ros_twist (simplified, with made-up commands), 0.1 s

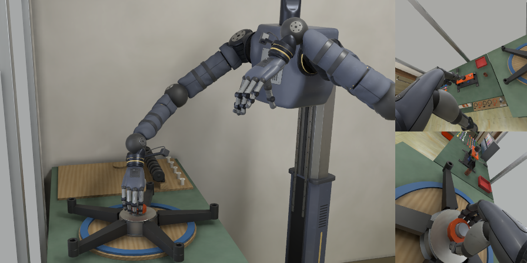R 592 -85 91, 0 0 -100, 47 88 0, 52, tips 15 12 124, 21 79 125, 4 79 126, -12 76 122, -27 77 109. L 440 330 509, 0 0 -100, -100 0 0, 96, tips 15 12 123, 21 -106 124, 4 -106 125, -13 -107 122, -28 -104 102. Base. Camera 1241 1353 796, -50 -82 -27, -86 52 2

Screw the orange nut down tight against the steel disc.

right_twist: {linear: {x: 0.000, y: 0.000, z: 0.000}, angular: {x: 0.00, y: 0.00, z: 0.00}}
right_gripper: {position: 0.034}
right_thumb: {thumb_x: 0.031, thumb_y: 0.158, thumb_z: -0.119}
right_index: {index_x: -0.009, index_y: -0.093, index_z: -0.041}
right_middle: {middle_x: 0.000, middle_y: -0.060, middle_z: -0.021}
right_ring: {ring_x: 0.000, ring_y: 0.000, ring_z: 0.000}
right_little: {little_x: 0.000, little_y: 0.000, little_z: 0.000}
left_twist: {linear: {x: 0.000, y: 0.000, z: 0.000}, angular: {x: 0.00, y: 0.00, z: 0.00}}
left_gripper: {position: 0.096}
left_thumb: {thumb_x: 0.000, thumb_y: 0.000, thumb_z: 0.000}
left_index: {index_x: 0.000, index_y: 0.000, index_z: 0.000}
left_middle: {middle_x: 0.000, middle_y: 0.000, middle_z: 0.000}
left_ring: {ring_x: 0.000, ring_y: 0.000, ring_z: 0.000}
left_little: {little_x: 0.000, little_y: 0.000, little_z: 0.000}
cmd_vel: {linear: {x: 0.000, y: 0.000}, angular: {z: 0.00}}
